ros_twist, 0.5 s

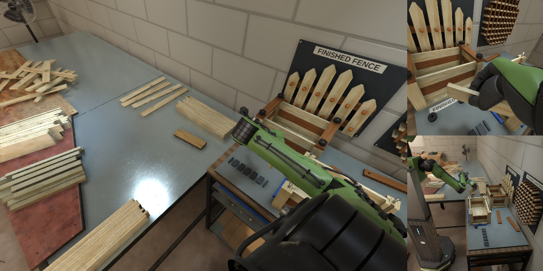R 376 -533 1068, 31 -35 -88, -62 -78 9, 5, tips 15 36 124, 24 55 125, 6 56 125, -10 42 56. Base. Head -35 47. Camera 115 -46 1632, 56 -39 -73, -58 -82 0

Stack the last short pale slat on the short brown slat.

twist: {linear: {x: -0.001, y: 0.001, z: 0.089}, angular: {x: 0.00, y: 0.00, z: 0.00}}
gripper: {position: 0.000}
thumb: {thumb_x: 0.000, thumb_y: 0.000, thumb_z: 0.000}
index: {index_x: 0.000, index_y: 0.000, index_z: 0.000}
middle: {middle_x: 0.000, middle_y: 0.000, middle_z: 0.000}
ring: {ring_x: 0.000, ring_y: 0.000, ring_z: 0.000}
cmd_vel: {linear: {x: 0.000, y: 0.000}, angular: {z: 0.000}}
head: {pan: 0.00, tilt: 0.00}
